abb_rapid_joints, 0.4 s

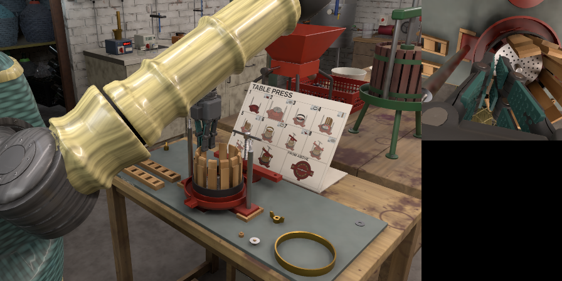R joints 125 26 47 107 -63 -59 73, 710 -75 173, 0 0 -100, -21 -98 0, 6. Torso joints 632. Base. Camera -211 -692 652, 77 50 -39, 55 -84 0
MoveAbsJ [125.2,26.3,46.6,106.7,-63.4,-59.2,72.7], vmax, fine, tool0;
g_MoveTo 5.9;
Set_torso [631.8];
Set_base [0.0,0.0,0.0];

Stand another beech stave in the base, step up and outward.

g_MoveTo 20.9;
